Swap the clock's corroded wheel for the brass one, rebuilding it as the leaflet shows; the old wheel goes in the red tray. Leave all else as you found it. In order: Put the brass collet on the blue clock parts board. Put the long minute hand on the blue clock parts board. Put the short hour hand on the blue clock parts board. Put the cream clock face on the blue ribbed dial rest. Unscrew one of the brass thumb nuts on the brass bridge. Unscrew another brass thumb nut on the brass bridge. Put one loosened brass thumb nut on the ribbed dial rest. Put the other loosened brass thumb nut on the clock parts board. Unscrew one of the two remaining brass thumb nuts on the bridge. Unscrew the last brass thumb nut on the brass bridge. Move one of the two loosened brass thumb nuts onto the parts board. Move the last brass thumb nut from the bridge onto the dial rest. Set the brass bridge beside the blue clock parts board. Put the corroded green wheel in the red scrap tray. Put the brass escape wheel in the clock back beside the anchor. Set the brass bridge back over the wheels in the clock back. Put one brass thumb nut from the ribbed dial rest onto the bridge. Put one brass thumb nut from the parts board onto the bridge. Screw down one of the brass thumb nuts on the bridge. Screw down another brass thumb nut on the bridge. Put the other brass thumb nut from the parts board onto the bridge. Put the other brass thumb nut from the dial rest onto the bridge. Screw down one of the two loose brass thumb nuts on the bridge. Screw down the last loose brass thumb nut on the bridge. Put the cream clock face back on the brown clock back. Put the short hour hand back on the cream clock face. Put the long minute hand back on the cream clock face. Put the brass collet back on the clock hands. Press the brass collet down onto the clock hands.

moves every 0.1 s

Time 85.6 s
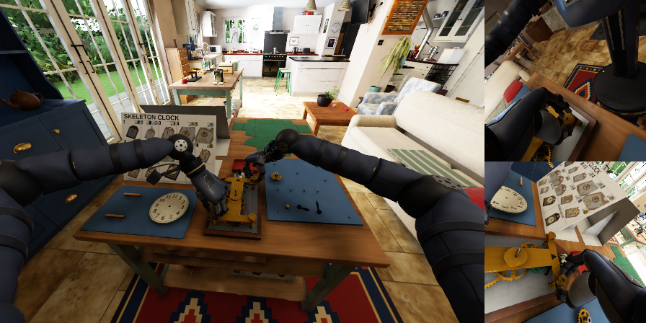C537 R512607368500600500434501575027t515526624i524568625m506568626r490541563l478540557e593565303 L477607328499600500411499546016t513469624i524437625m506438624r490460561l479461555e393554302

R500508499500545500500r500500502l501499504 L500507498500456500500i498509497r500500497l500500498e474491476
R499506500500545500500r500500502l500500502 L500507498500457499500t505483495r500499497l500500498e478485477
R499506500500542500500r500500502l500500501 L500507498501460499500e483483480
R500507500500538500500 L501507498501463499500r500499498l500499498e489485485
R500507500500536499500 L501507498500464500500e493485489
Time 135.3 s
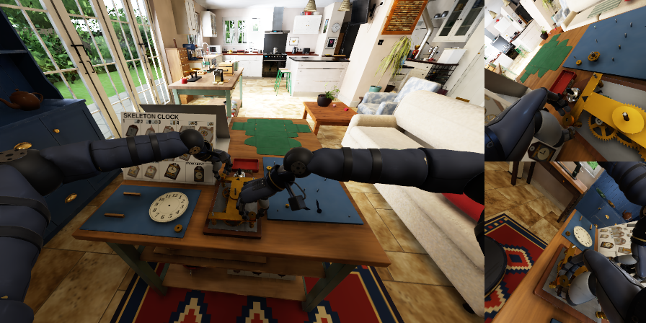C537 R508607325501600500400501501016t517531624i524562625m507562625r490541558l479541552e604546296 L481607371499600501440500420029t514475624i524431626m506431625r490459565l479461559e400552307

R499506502499462500500i498493498r499501498l500501499 L499507501500538499500
R499506501500462501500 L500507501499538500500
R499506501499461501500e476515515 L500507501500539500500e511528507
R499507501499459500500e469509516 L500507501500542500500e520539510
R499507501499453500500e460507519 L498509501500548500500e532532515
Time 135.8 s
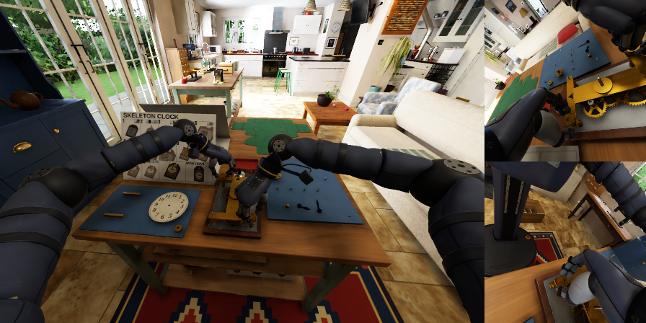C537 R508607325500600500424500435017t517531624i523563625m507562625r490542556l478542551e593556303 L480606371500600500402500482029t514475624i524431626m506431625r490459566l479461559e404564309

R499506501500448500500t497518494r500501500e454504519 L499509501500553500500
R498506501500449500500e454503516 L501508500500552500500
R498506501499457500500e459501512 L501506500500544501500
R498506500499475500500 L500505500500526501500
R498506500500491499500
